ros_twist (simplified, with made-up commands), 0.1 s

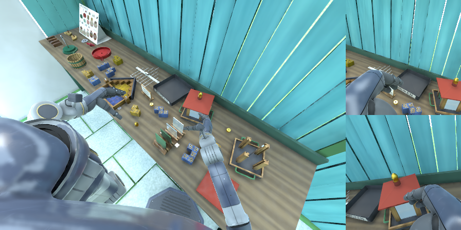R 485 45 1049, 39 71 -58, 89 -46 3, 96, tips 15 -12 123, 21 106 124, 4 106 125, -13 107 122, -28 104 102. L 367 344 1207, 35 -59 -73, -92 -37 -14, 96, tips 15 12 123, 21 -106 124, 4 -106 125, -13 -107 122, -28 -104 102. Base. Head 19 56. Camera 100 25 1651, 53 18 -83, 32 -95 0

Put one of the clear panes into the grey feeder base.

right_twist: {linear: {x: -0.048, y: 0.065, z: -0.016}, angular: {x: 0.00, y: -0.01, z: 0.22}}
right_gripper: {position: 0.096}
right_thumb: {thumb_x: 0.000, thumb_y: 0.000, thumb_z: 0.000}
right_index: {index_x: 0.000, index_y: 0.000, index_z: 0.000}
right_middle: {middle_x: 0.000, middle_y: 0.000, middle_z: 0.000}
right_ring: {ring_x: 0.000, ring_y: 0.000, ring_z: 0.000}
right_little: {little_x: 0.000, little_y: 0.000, little_z: 0.000}
left_twist: {linear: {x: 0.000, y: 0.000, z: 0.000}, angular: {x: 0.00, y: 0.00, z: 0.00}}
left_gripper: {position: 0.096}
left_thumb: {thumb_x: 0.000, thumb_y: 0.000, thumb_z: 0.000}
left_index: {index_x: 0.000, index_y: 0.000, index_z: 0.000}
left_middle: {middle_x: 0.000, middle_y: 0.000, middle_z: 0.000}
left_ring: {ring_x: 0.000, ring_y: 0.000, ring_z: 0.000}
left_little: {little_x: 0.000, little_y: 0.000, little_z: 0.000}
cmd_vel: {linear: {x: 0.000, y: 0.000}, angular: {z: 0.00}}
head: {pan: 0.00, tilt: 0.00}
